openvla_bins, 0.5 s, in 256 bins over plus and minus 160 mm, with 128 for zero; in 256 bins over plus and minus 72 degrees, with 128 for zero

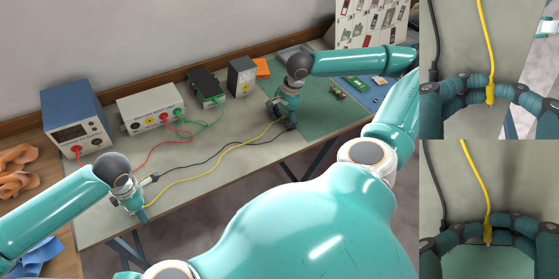R 243 -68 873, -2 58 82, -53 -70 48, 7, tips 0 -15 129, 12 8 131, -12 10 131. L -191 195 686, 1 57 82, 57 67 -48, 6, tips 0 14 129, 12 -8 130, -12 -10 130. Base. Camera 1531, 0 -58 -82

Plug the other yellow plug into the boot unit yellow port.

128 128 128 128 128 128 0 128 144 117 128 115 120 128 115 120 128 128 128 128 128 128 0 128 115 119 128 140 121 128 139 122 128 128 128
